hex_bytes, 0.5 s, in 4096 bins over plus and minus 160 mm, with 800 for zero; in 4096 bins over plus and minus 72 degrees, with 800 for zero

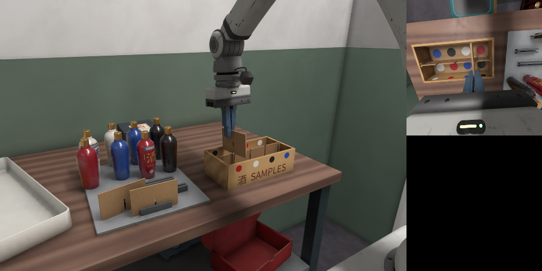R 69 243 711, 5 99 -9, -86 0 -50, 2. Base. Camera 363, 0 33 94, 100 0 0

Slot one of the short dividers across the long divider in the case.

8277FA92C80376A800FFF800800800
